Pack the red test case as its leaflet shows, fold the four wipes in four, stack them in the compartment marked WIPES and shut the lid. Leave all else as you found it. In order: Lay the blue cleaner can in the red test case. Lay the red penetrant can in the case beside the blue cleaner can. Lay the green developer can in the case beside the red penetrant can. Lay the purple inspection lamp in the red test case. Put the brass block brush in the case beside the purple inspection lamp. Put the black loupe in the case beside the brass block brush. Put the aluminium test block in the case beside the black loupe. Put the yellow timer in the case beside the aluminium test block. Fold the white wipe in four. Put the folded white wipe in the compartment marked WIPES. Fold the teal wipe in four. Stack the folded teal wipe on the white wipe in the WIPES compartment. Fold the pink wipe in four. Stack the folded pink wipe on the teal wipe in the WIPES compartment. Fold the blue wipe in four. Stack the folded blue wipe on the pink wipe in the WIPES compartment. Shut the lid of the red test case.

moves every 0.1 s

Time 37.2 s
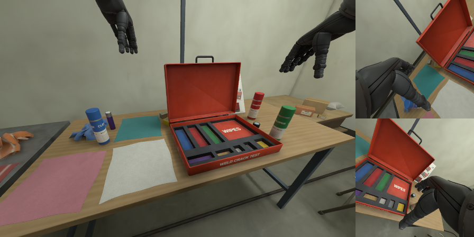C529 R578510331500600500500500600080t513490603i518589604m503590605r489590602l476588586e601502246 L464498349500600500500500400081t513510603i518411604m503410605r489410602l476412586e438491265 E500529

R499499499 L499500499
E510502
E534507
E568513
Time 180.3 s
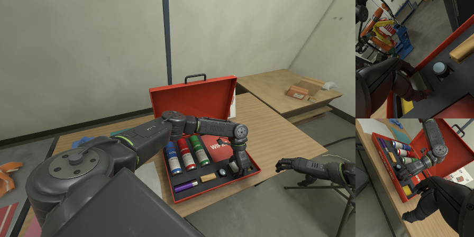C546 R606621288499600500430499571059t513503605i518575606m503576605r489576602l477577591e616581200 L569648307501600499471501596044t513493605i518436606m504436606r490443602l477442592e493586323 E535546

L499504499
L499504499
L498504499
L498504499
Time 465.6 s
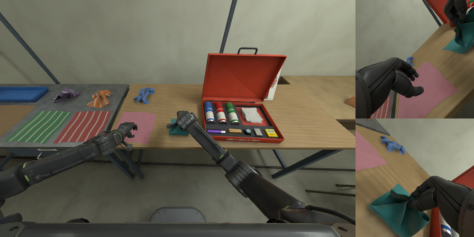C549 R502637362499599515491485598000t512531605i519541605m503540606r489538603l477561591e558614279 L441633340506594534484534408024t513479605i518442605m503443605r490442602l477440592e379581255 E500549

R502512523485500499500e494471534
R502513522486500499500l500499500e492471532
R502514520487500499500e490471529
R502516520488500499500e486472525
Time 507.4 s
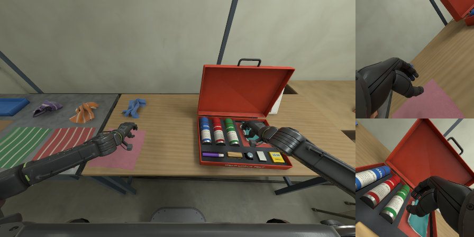C549 R579619330500597524498476597023t513522604i518557605m504557605r490557602l477559592e624578235 L440633341506594534483534408024t513479605i518442605m503443605r490442602l477440592e379581255 E500549

R455499480500497501500
R455499481500497501500i500499500
R456499482500497501500
R459499484500497500500
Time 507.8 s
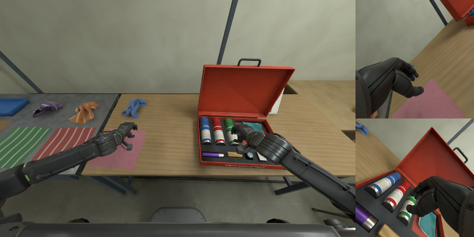C549 R564619324499597524496476597022t513522604i518556605m504557605r490557602l477559592e620588237 L440633341506594534483534408024t513479605i518442605m503443605r490442602l477440592e379581255 E500549

R466499486
R474499489500498500500
R484500493
hold
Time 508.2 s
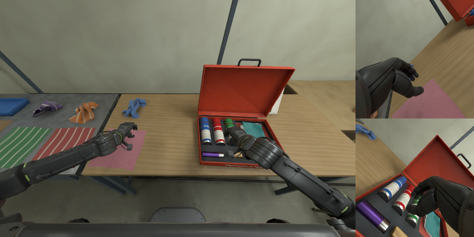C549 R556619321499597524494476597022t513522604i518556605m504557605r490557602l477559592e616595239 L440633341506594534483534408024t513479605i518442605m503443605r490442602l477440592e379581255 E500549

hold
hold
hold
B499503500
B495510500
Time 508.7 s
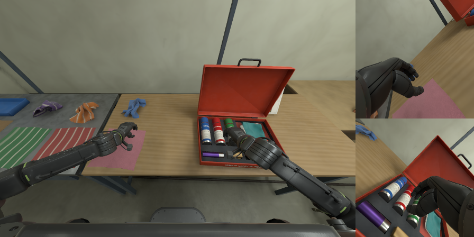C549 R556619321498597524493476597022t513522604i518556605m504557605r490557602l477559592e615596239 L440633341506594534483534407024t513479605i518442605m503443605r490442602l477440592e378581255 E500549

B491519500
B486529501
B482538501
B478546501
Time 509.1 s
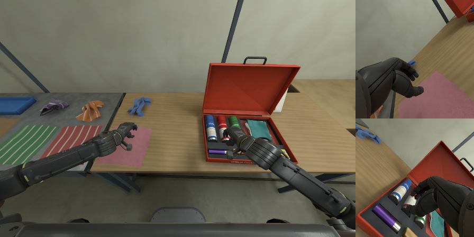C549 R555619320498597524493476597022t513522604i518556605m504557605r490557602l477559592e614596239 L440633340506594534483534407024t513479605i518442605m503443605r490442602l477440592e378581255 E500549

B475552501
B473557501
B471560501
B471561501
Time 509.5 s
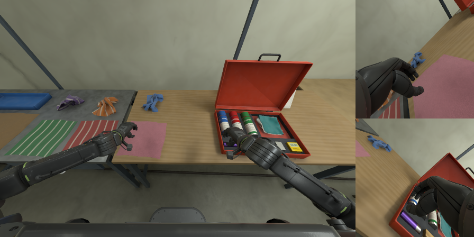C549 R556619321498597524493476597022t513522604i518556605m504557605r490557602l477559592e612596237 L440633340506594534483534408024t513479605i518442605m503443605r490442602l477440592e375581254 E500549

B471561501
B472559501
B473555501
B476550501
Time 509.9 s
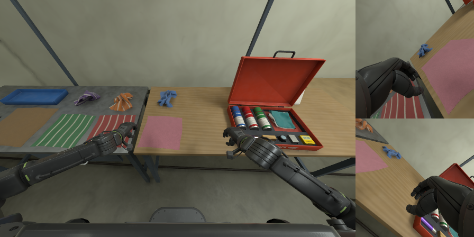C549 R556619321499597524493476597022t513522604i518556605m504557605r490557602l477559592e616596239 L441633341506594534484534408024t513479605i518442605m503443605r490442602l477440592e380581256 E500549

B479544501
B483536500
B487527500
B492517500
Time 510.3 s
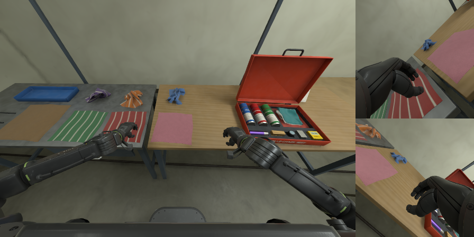C549 R556619321499597524493476597022t513522604i518556605m504557605r490557602l477559592e617596240 L441634341506594534484534408024t513479605i518442605m503443605r490442602l477440592e380581256 E500549

B497507500
hold
hold
hold
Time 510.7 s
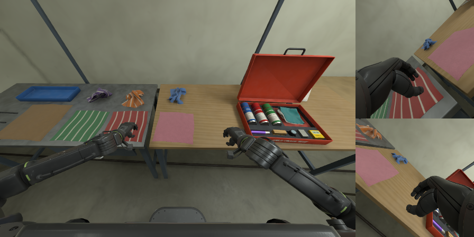C549 R556619321498597524493476597022t513522604i518556605m504557605r490557602l477559592e615596239 L440633341506594534483534407024t513479605i518442605m503443605r490442602l477440592e379581255 E500549

hold
hold
hold
hold
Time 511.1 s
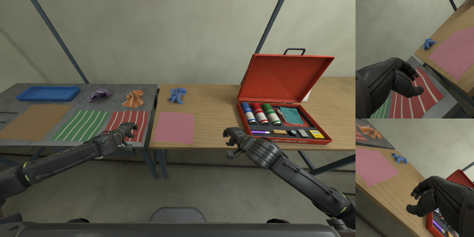C549 R556619321499597524493476597022t513522604i518556605m504557605r490557602l477559592e615596239 L440633341506594534484534408024t513479605i518442605m503443605r490442602l477440592e379581256 E500549

hold
R495504504499500500500 L505501502499500500500t500499499i500501500r500501500l500501500
R488508509498501500500 L510504504497500500500
R480514516497501500500 L517507508495500501500t500499500
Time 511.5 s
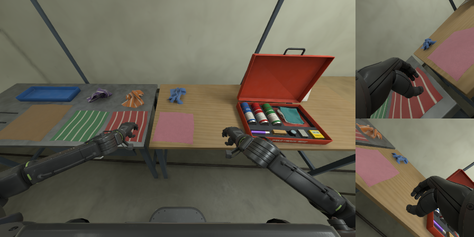C549 R554620322499597523494476597022t513522604i518556605m504557605r490557602l477559592e613598241 L442634341506594533484533407023t513478604i518443605m503443605r490442602l477441592e380582257 E500549

R474518521497501500500 L522509512494500502500
R470520524496501500500 L526511514492500502500
R468521525496501500500 L529511515492500502500
R468521525496501500500 L530511515491500501500
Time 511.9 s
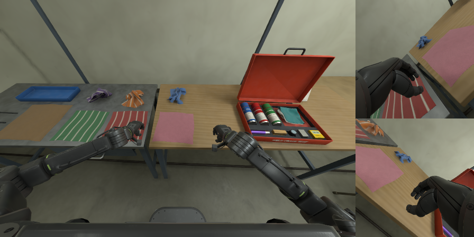C549 R547626328499598520495480598022t513522604i518556605m504557605r490557602l477559592e602608250 L448637345504596526483526405023t513478605i518443605m503443605r490443602l477441592e386588264 E500549

R468521525496501500500 L531511515491500501500
R468521525496501500500 L531512516491499501500
R468522526496501500500 L531512516492499502500
R467522526496501500500 L530512515492500502500
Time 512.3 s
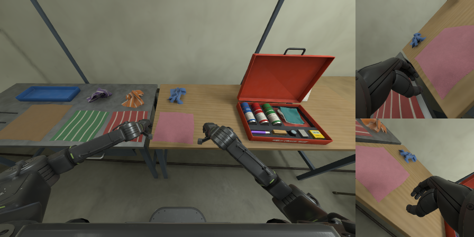C549 R535634338499599514496486599022t513522604i518556605m504557605r490557602l477559592e590614259 L459642351503599515484515402023t513478605i518443605m503443605r490443602l477441592e395593274 E500549

R467522526496501500500 L528511514492500502500
R467522525496502500500 L524512512493500501500e527504523
R469522525496502500500 L520513510494500501500
R471522522496502500500 L515513507496500501500
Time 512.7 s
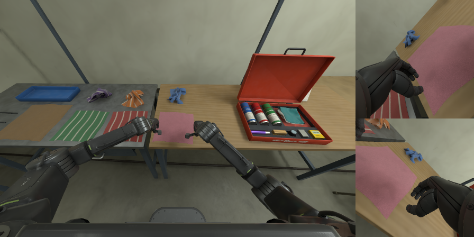C549 R525641345500600509498491600022t513522604i518556605m504557605r490557602l477559592e577617267 L467646354501600507483507402023t513478605i518443605m503443605r490443602l477441592e404595281 E500549

R475521519496501500500 L510514505496500501500
R481521514496500500500 L506514503
R487520510497500500500 L504514502498500500500
R492519506497500501500 L503513500
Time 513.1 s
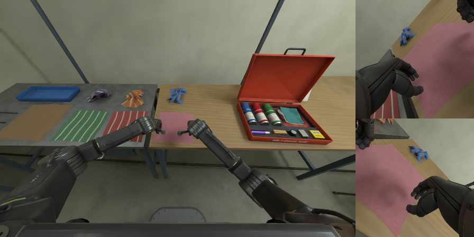C549 R517649352500600504499496600022t513522604i518556605m504557605r490557602l477559592e569617271 L470651356500600502483502401023t513478605i518443605m503443605r490443602l477441592e409596283 E500549

R495518503 L502511500499500500500
R497516501 L501510499
R499514499499500500500 L501509499
R499511499 L500507499
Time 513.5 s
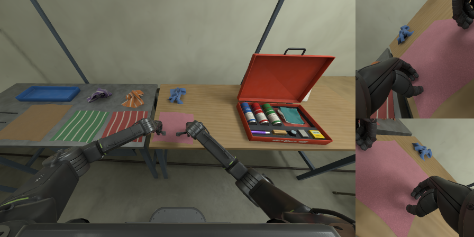C549 R516655353500600502499498600022t513522604i518556605m504557605r490557602l477559592e566617272 L471655356500600501483501401023t513478605i518443605m503443605r490443602l477441592e410598283 E500549

R500508499 L500505499
R501505497 L501503497
R503502496 L502503494500499500500
R504502493t500502500r500495500l500495500e508500497 L504502491
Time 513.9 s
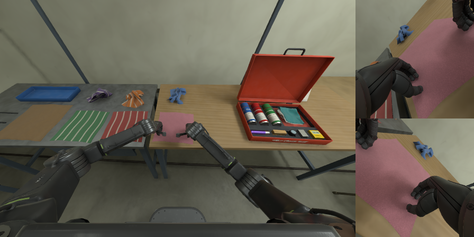C549 R516656353500600501499499600021t513523604i518556605m504557605r490557602l477559592e566618272 L471656356500600501483501401021t512476604i518443605m503443605r490443602l477441592e411598284 E500549

R506502491500499500500t500505499i500497499m500498499e510501496 L505502488500498500500t500502500
R507502488500498500500t500509498i500495499m500497499 L506502485m500501500
R508502487r500498500l500498500 L507502483500498500500t501504501
R508501486500498500500i500497500m500498500 L508502482t501504501
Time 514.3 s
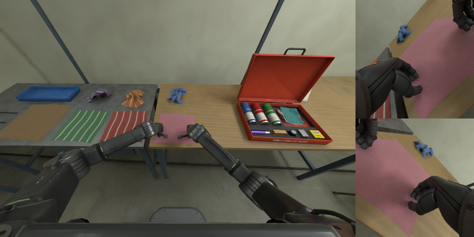C549 R517656350500600502497498600009t514531602i518552604m504554604r490552602l477554592e570618270 L473656352500600502485502401020t512476604i518443605m503443605r490443602l477441592e410600282 E500549

R509501485500498500500t500500501r500498500l500498500 L508502483500498500500t501504501
R509501485t500497502i500500501r500498500l500498500 L508502482t501505501
R509501485499498500500m500500501r500498500l500498500 L508502482500498500500
R509501485499498500500t499497501m500499501r500498500l500498500 L508502481
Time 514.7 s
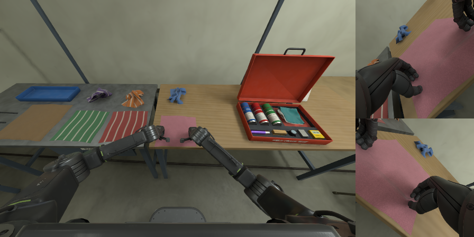C549 R519656346499600502496498600009t514531603i518552605m504553604r490550602l477552592e574618266 L475656348500600502487502401020t512476604i518443605m503444605r490443602l477441592e410601280 E500549

R509502485499498500500r500497500l500498500 L507502482500498500500t502506501e501503497
R508502486l500498500 L507502483
R507502488500498499500t500497500 L507502484500498500500
R506502490t500497501 L505502487
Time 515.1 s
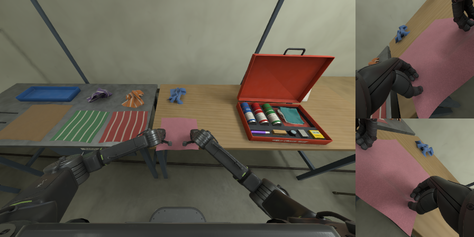C549 R522656341499600502493498600010t513529603i518552605m504552605r490547602l477549592e577619263 L477656342500600502489502401022t513478604i518443605m503444605r490443602l477441592e410602279 E500549

R506501492 L505502489t501505501
R504499494 L503500493
R502496496499500500500 L502497496
R501492498l500499500 L501492498
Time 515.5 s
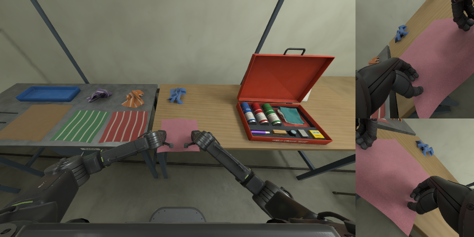C549 R523656339500600502492498600011t513528604i518552605m504553605r490547602l477549592e579619262 L478656340500600501490501401024t513480605i518443605m503444605r490443602l477441592e410603278 E500549

R501487499m500499500 L500487498t501503501
R500484499t499495500i500505500m500504500r500505499l500509500 L499484499t500498500
R500484499 L500484499t499496499
R500486499r500506500l500508500 L500486499
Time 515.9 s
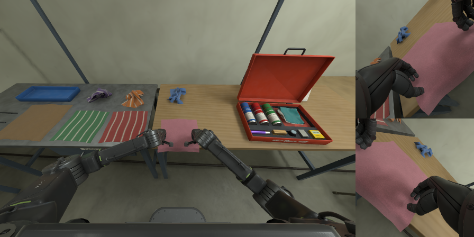C549 R523652339500600501492499600017t513525604i518554605m504554605r490550601l477553592e579618262 L478652339500600502490502401025t513481605i518443605m503444605r490443602l477441592e409602278 E500549

R501489499t500498500r500506501 L500489499
R501493499r500505501 L500493499t500499500
R500496499
L500498499
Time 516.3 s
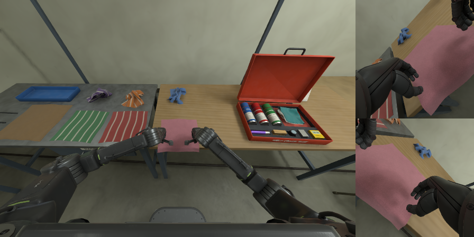C549 R523649339500600501492499600022t512522604i518557605m504556605r490557602l477558592e579618263 L478649339500600502490502401022t513478604i518443605m503444605r490443602l477441592e409601279 E500549

hold
hold
hold
hold
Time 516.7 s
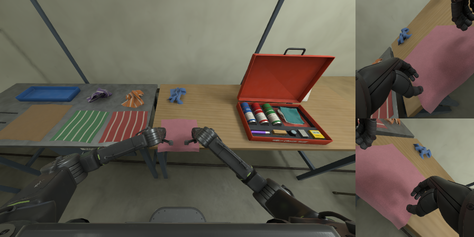C549 R523649339500600501492499600022t512522604i518557605m504556605r490557602l477558592e579618263 L478649339500600502490502401022t513478604i518443605m503444605r490443602l477441592e409601279 E500549

hold
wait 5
R501498496504500500500t500495500i500505500m500505500r500505500l500505500 L500498496503499500500t500505500i500495500m500495500r500495500l500495500
R502497492508500501500t500489500i500510500m500511500r500510500l501509500 L499497493507499500500t500511500i500490500m500489500r500490500l500490500
R502495487513500501500t500485500i500515500m500515500r500515500l500515500 L497495487513500499500t500515500i500485500m500485500r500485500l500485499
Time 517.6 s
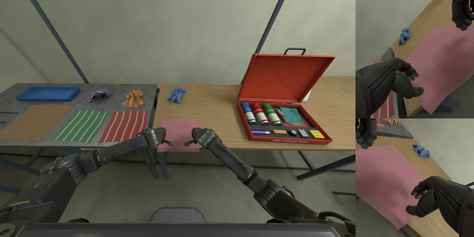C549 R524649338500600504492496600031t512518604i518562605m504561605r490562602l477563592e580618261 L478648338500600504491504401031t513483604i518438605m503439605r490438602l477436592e408602278 E500549

R502493484517500501500t500487500i500512500m500512500r500512500l500513500 L496494484517500499500t500512500i500488500m500488500r500488500l500488499
R503493482520500501500 L496493481520500498500m500493500
R503493481521500502500e515503466 L496493481521500498500e486506477
R503493480521500502500e514502465 L496493480521500498500
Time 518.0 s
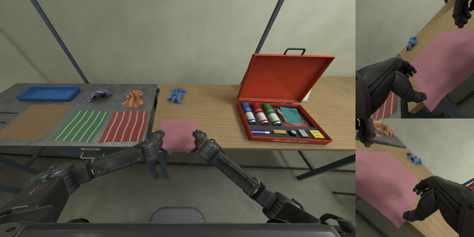C549 R524646334498597525493475597055t512505604i518573605m503573605r489574602l477575592e584620252 L477646334502597525491525404055t513494604i518427605m503427605r490426602l477424591e404604271 E500549

R503494480521500502500 L496494480521500498500t500501500
R503498479522500502500 L497497479522501498500
R502502478522500502500 L498502478522501498500
R501506476522500502500 L499507476522500498500
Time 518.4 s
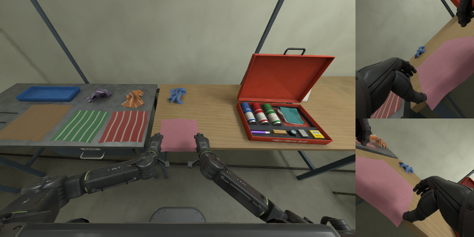C549 R525645329496588547494453588056t512505604i518574605m503573605r489574602l477574592e587620239 L476645329504588547491547412056t513495604i518427605m503427605r490426602l477424591e400606262 E500549

R500510476522500501500 L499510476522500498500
R500513475522500501500e492502459 L500513475521500498500
R499515476521500501500e491501465 L500514476521500498500
R499516478520499501500 L500515478521500498500e509516472
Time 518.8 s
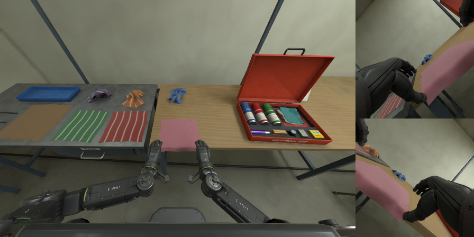C549 R526648322495574567495432573056t512505604i518574605m503573605r489574602l477574592e585621225 L475648322506574567493567426056t513495604i518427605m503427605r490426602l477424591e401611254 E500549

R499518481519499501500 L501516482520501498500e512517471
R499519487519499501500 L501518488519501498500e516518473
R499520494518499502500 L501520494518501498500e520517479
R499521500517499502500 L501522499516500498500e523516485
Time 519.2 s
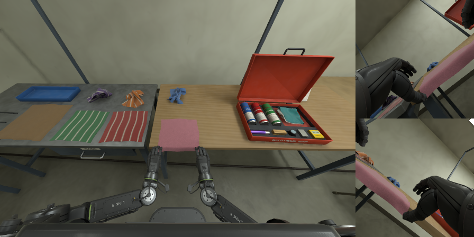C549 R525654318494558581496418558056t512505604i518574605m503573605r489574602l477574592e583622223 L476653318508557581495582443056t513495604i518427605m503427605r490426602l477424591e406616246 E500549

R499521504515500501500 L501522503515500499500e525515490
R499518507512500501500 L501519507512500499500e523513495
R499513510509500501500 L501514510509500499500e520510499
R500508513506500501500 L500508512e514507503
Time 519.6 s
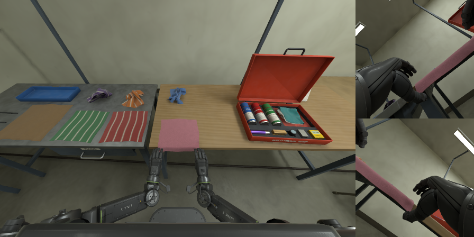C549 R525660320493545589497411545056t512505604i518574605m503573605r489574602l477574592e580624229 L476659320509545589496590456056t513495604i518427605m503427605r490426602l477424591e413621243 E500549

R500504516 L500504515503500500500
R500501517501500500500 L500501517
R500500518 L500500518
R500499518 L500499518
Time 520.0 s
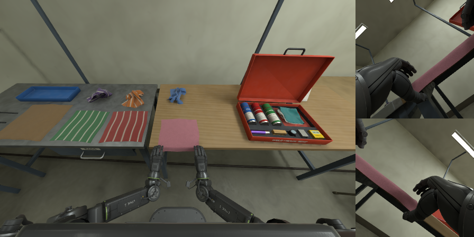C549 R525661326493542590497409542056t512505604i518574605m503573605r489574602l477574592e577625234 L476660326509542590496591458056t513495604i518427605m503427605r490426602l477424591e416622246 E500549

R500499517 L500499516
R500499514 L500499514
R501499511 L500499511
L500499507
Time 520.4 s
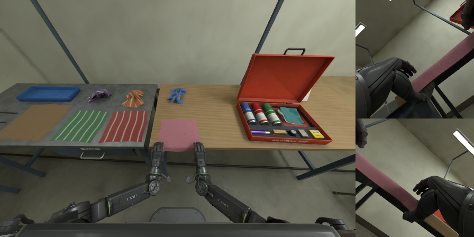C549 R525661331493542590497409542056t512505604i518574605m503573605r489574602l477574592e576625237 L476660331509542590496591458056t513495604i518427605m503427605r490426602l477424591e418622248 E500549

R500499503
hold
hold
hold
R500500500
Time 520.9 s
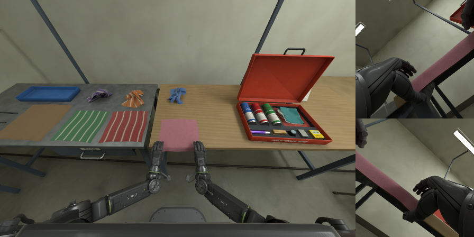C549 R525661332493542590497409542056t512505604i518574605m503573605r489574602l477574592e576625238 L476660332509542590496591458056t513495604i518427605m503427605r490426602l477424591e418622249 E500549

R500499501 L500497500
R500497501 L500495500
R501494501 L500492500
R501491500 L500490499
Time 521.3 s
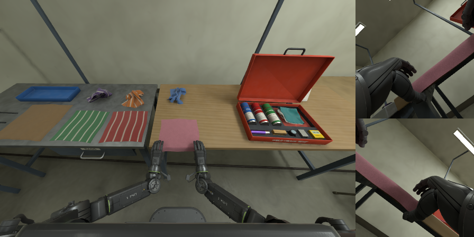C549 R525660332493542590497409542056t512505604i518574605m503573605r489574602l477574592e576625238 L476659332509542590496591458056t513495604i518427605m503427605r490426602l477424591e417622249 E500549

R500489499 L501489499
R500489499 L500489499
R500488499 L500490499
R500489499 L500490499
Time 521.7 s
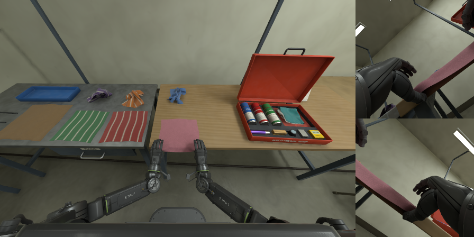C549 R525656332493542590497409542056t512505604i518574605m503573605r489574602l477574592e578625237 L476655332509542590496591458056t513495604i518427605m503427605r490426602l477424591e415621248 E500549

R500489498 L500491498
R500490497 L500491497
R500490496 L500491497
R500491496 L500492497
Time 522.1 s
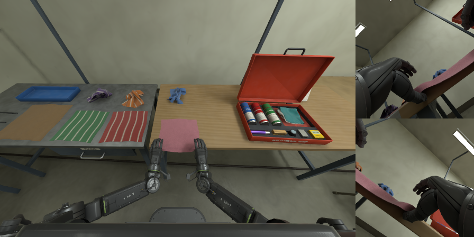C549 R525653332493543590497409542056t512505604i518574605m503573605r489574602l477574592e579624236 L476653332509542590496591458056t513495604i518427605m503427605r490426602l477424591e414620248 E500549

R500493496t500504500i500496500m500497500r500498500l500499500 L500493497t500497500i500503500m500503500r500502500l500504500
R500496497t500506500i500494500m500495500r500495500l500496500 Lt500495500i500505500m500505500r500504500l500506500
R500500497i500494500m500495500l500497500 L500499498t500495500i500505500m500505500r500504500l500505500
R500502497t500505500i500494500m500495500r500495500l499500499 L500502498t500495500i500505500m500505500r500505500l500505500
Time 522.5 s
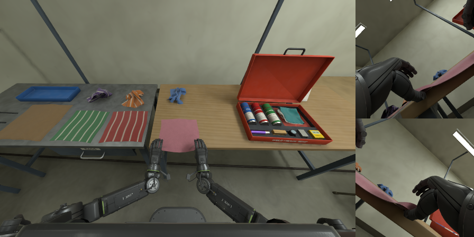C549 R525652331493542590497409542045t512510604i518567605m504568605r490569602l478568593e580624235 L476652331509542590496591458047t513491604i518431605m503431605r490430602l477430592e413620247 E500549

R500503497t500505500i500495500m500495500r500495500l499502498 L500503497t500496500i500505500m500505500r500505500l500506500
R500503497i500495500m500495500r500495500 L500503497t500496500i500505500m500505500r500505500
R500503497t500504500i500496500m500495500r500495500l500506498 L500503497t500496500i500505500m500505500r500505500l500505500
R500503498t500504500i500496500m500495500r500495500l500506499 L500503498t500496500i500505500m500505500r500506500l500506500
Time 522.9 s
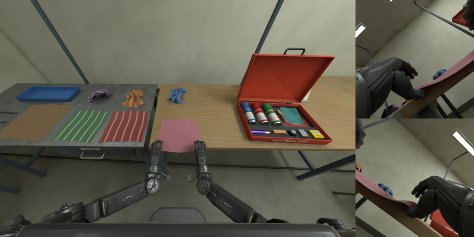C549 R525653330493542590497409542034t513515604i518561605m504562605r490563602l477573592e579624235 L476653330509542590496591458036t513486605i518438605m503438605r490436603l477437592e414620247 E500549

R500503498t500504500i500496500m500495500r500494500 L500503498t500496500i500505500m500505500r500506500
R500503498t500504500i500496500m500495500r500494500 L500503498t500496500i500505500m500505500r500506500l500505500
R501503497t500504500i500496500m500495500r500494500 L500504497t500496500i500505500m500505500r500506500l500505500
R501504497t500504500i500496500m500495500r500494500 L500504497t500495500i500505500m500505500r500506500l500505500
